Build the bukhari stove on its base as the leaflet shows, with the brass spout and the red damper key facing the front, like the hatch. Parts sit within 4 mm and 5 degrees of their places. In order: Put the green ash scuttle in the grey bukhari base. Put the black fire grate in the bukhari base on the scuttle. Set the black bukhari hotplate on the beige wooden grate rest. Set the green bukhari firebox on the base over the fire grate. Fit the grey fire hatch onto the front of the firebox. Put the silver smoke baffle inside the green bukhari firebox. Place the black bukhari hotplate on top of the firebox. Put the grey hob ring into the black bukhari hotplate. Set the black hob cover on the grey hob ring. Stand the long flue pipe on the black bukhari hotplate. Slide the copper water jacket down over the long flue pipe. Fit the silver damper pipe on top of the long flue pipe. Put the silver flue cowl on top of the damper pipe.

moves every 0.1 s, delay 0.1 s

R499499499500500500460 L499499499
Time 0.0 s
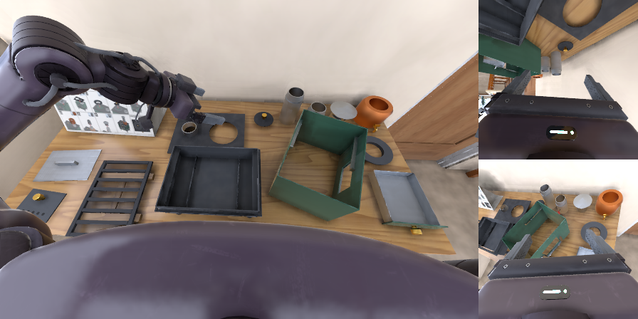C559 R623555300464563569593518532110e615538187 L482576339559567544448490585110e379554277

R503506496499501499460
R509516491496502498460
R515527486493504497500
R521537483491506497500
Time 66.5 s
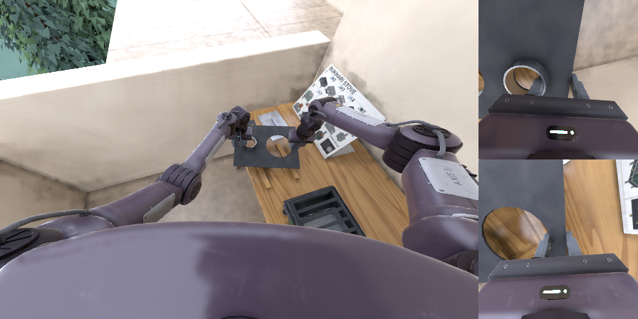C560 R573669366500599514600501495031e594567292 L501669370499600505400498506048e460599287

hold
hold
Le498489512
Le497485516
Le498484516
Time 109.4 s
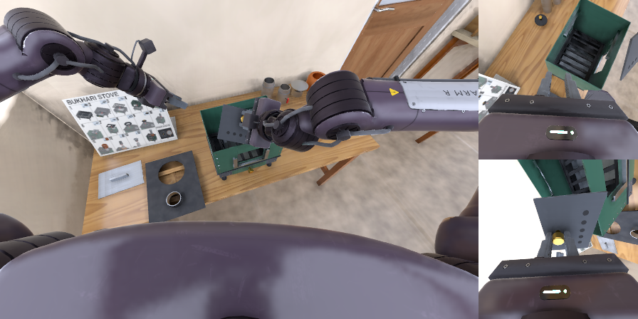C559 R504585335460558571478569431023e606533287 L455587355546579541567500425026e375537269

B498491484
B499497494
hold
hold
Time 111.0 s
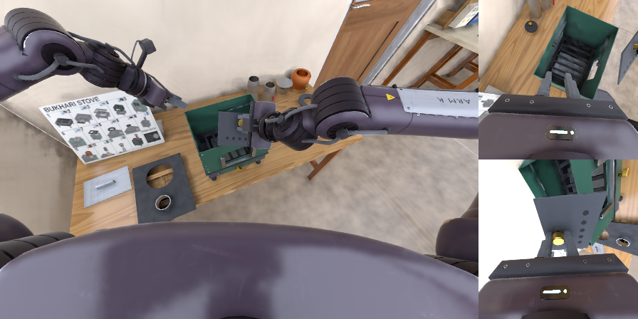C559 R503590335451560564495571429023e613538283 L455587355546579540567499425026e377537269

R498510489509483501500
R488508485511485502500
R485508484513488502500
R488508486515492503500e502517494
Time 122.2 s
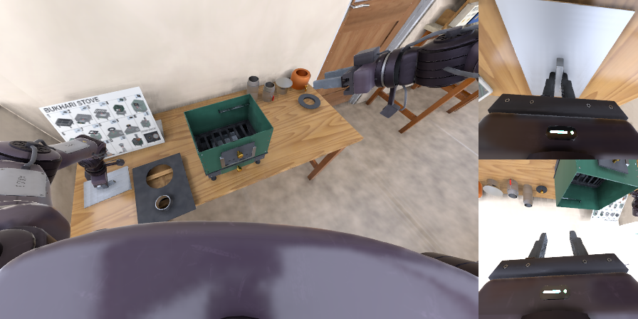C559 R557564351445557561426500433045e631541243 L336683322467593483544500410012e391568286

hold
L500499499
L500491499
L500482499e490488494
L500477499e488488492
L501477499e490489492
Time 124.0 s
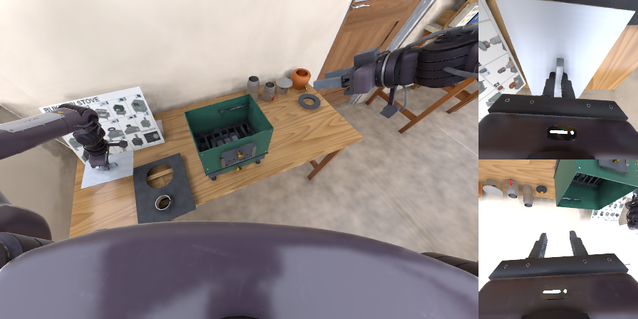C559 R557564350445557561426500433045e631541243 L353656334465593489528499404012e382550280

Re500501503 L533463523500509499500e507485511
L533463524500510499500e510485515
L533462524500510499500e511485515
L532463523500509500500
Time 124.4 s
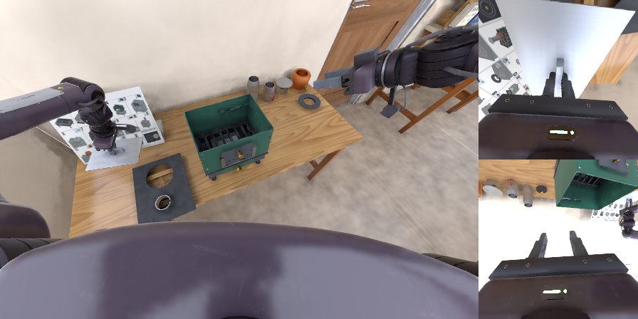C559 R557564350445557561426500433045e631541243 L368640345466594493513498401012e384544283

L534464523500509500500e515483516
L535464522499510499500e518481518
L537465521499510499500e520479517
L540468519500510499500e524474518
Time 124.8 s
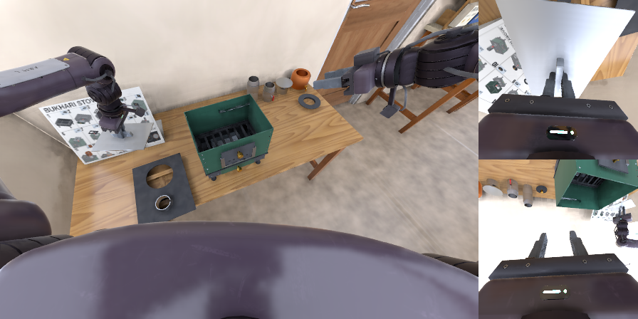C559 R557564350445557561426500433045e631541243 L382625356466594498498497400012e390536289

L542470517500511499500e525475517
L543471516500511499500e528474516
L545474514500511499500e529478516
L547476513500511500500e530480514
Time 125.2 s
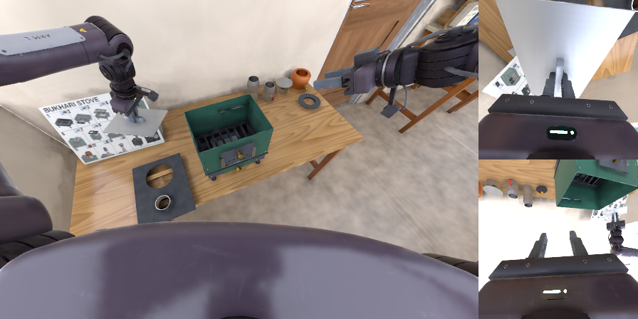C559 R557564350445557561426500433045e631541243 L401612364468595503482497402012e399525296

L547477512500511499500e531484514
L547477512500511499500e531488513
L547477512500511499500e533487512
L548477513500511499500e537485510
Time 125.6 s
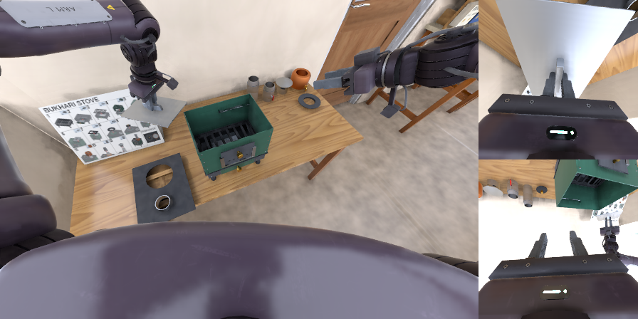C559 R557564350445557561426500433045e631541242 L421602370470595508465496406012e411517300

L547478512500511499500e537489509
L548479510500512499500e536494509
L549483508500513499500e537492506
L550487505500513499500e538491504
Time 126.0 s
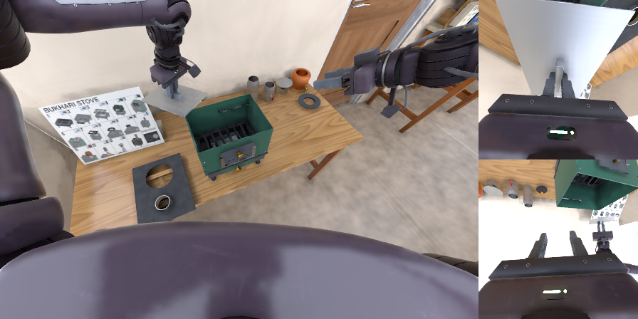C559 R557564350445557561426500433045e631541242 L443594376473595512449497414012e426511304

L551493500500514498500e532495503
L552498496500515498500e528500503
L551504493499516498500e526504504
L551507490499516499500e525506504
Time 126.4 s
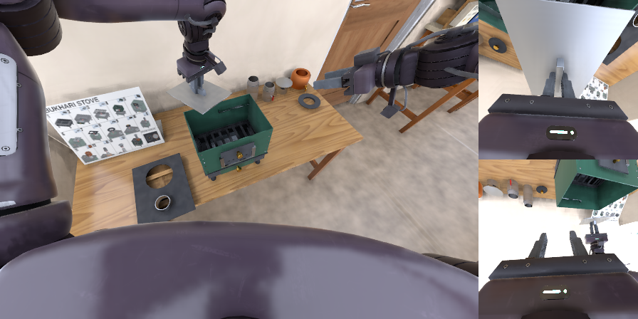C559 R557564350445557561426500433045e630541242 L466591377478596517431497427012e439508304

L550510489500516499500e524506503
L550511488500516498500e524506502
L549511487499515498500e525507501
L545512488499514498500e524512503
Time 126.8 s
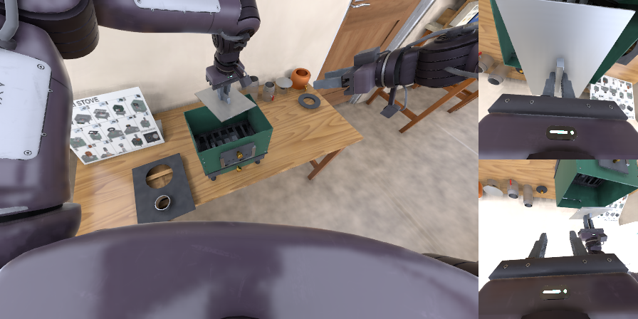C559 R557564350445557561426500433045e630541242 L489596372485597521415498447012e449510305

L533518491500511499500
L519523495500506499500
L506523497500503499500
L500518498
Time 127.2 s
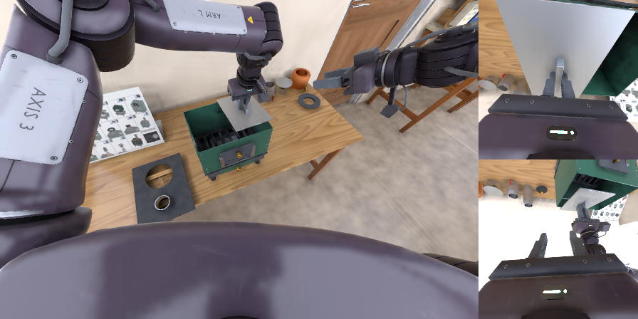C559 R557564350444557561426500433045e630541243 L505605369490597522408499461012e456516307

L498509498
hold
hold
hold
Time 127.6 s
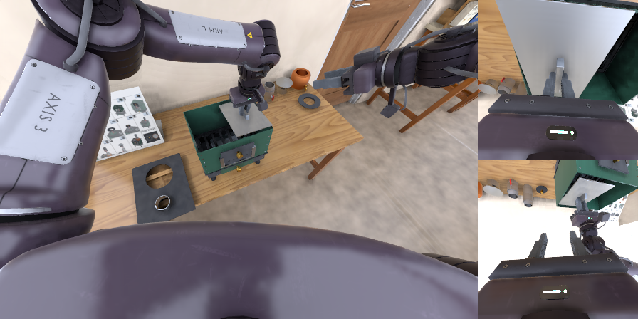C559 R557564350445557561426500433045e630541242 L505611369491597522407499462012e457519308

hold
hold
L497497499
L496497499
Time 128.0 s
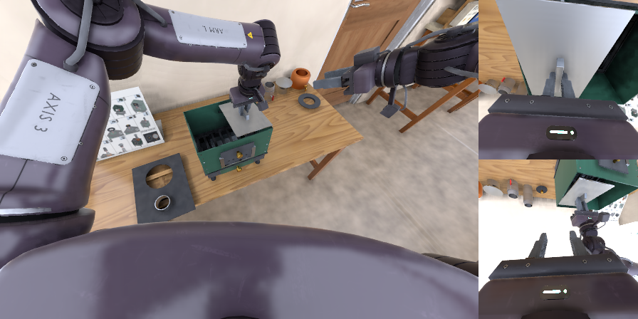C559 R557564350444557561426500433045e630541243 L505611369490597522407499462012e457519308

hold
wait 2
L499498498
L498498497501500500500
L498499497
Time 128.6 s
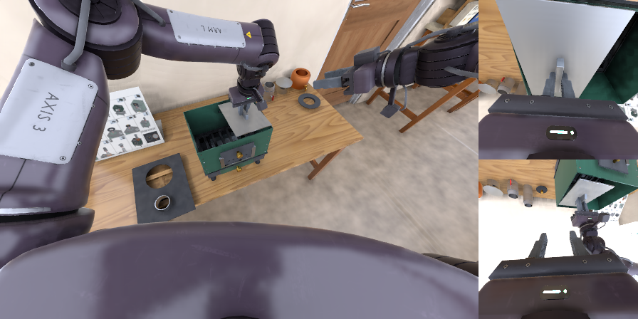C559 R557564350444557561426500433045e630541243 L505611369490597522407499462012e456519308

L498500499
L498501501
L499502501
L500503500
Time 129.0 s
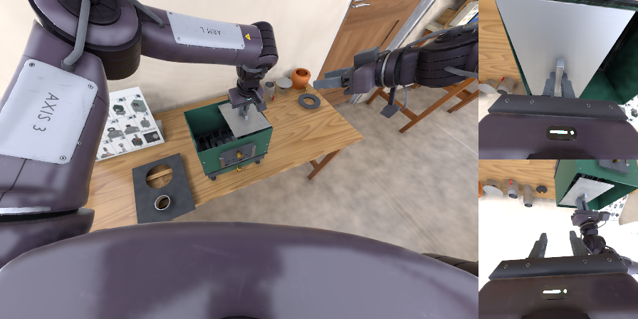C559 R557564350445557561426500433045e630541243 L504612369490597523407500462012e456519308

L501503499
L501503498
L500502499
L500502499
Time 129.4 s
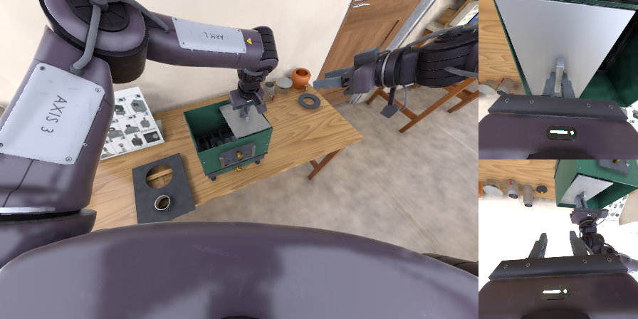C559 R557564350445557561426500433045e630541243 L505614369490597523407500462012e457521309

L500503499
L500503499501500500500
L499502499503500501500
L499503498504500501500
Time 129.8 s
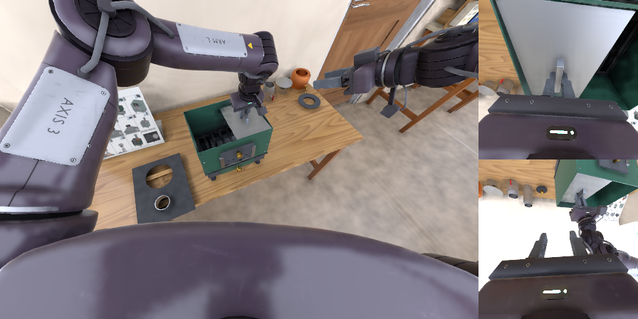C559 R557564350445557561426500433045e630541243 L505616370490597523407500462012e458522309

L499503498504500501500
L499502498503500501500
L499502498503500501500
L499503498504500502500
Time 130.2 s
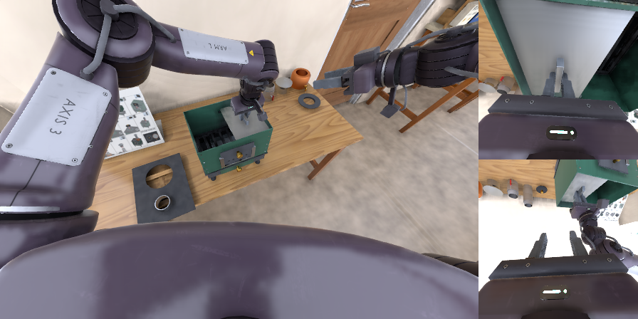C559 R557564350444557561426500433045e630541243 L506619370489595528407500462012e458523309

L499503498504500502500
L499502498503500501500
L499502498
L498503498502500500500
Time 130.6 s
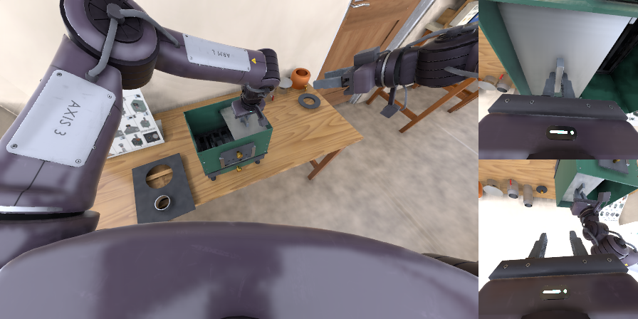C559 R557564350444557561426500433045e630541243 L506621370486593533407500462012e459524309

L499503498
L499501498
hold
hold
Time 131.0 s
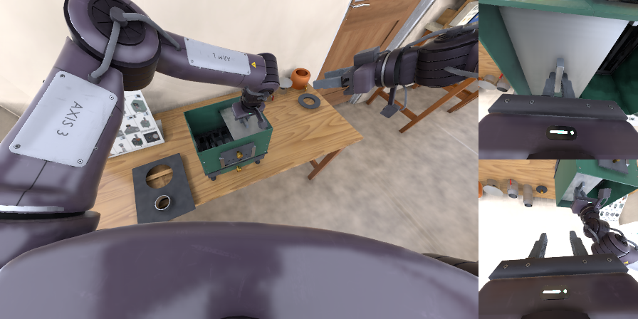C559 R557564350445557561426500433045e630541243 L505622370486593535407500462012e459524310

L499498499
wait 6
L499498498
R499500498500500500529 L499499498500500500520
R496504494502496496500 L499500498
R492510489504492491500 L499502498
R488517486506487487500
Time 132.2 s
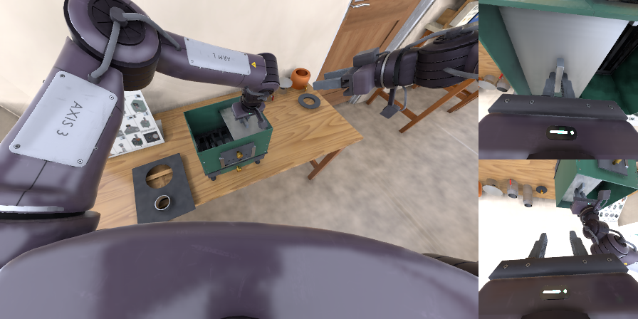C559 R556565349444557560428503431045e630541243 L505622370486593535407500462012e459524310

R486521483508483484500
R485523481509482482500
R485523481509482481500
R485522482509482481500
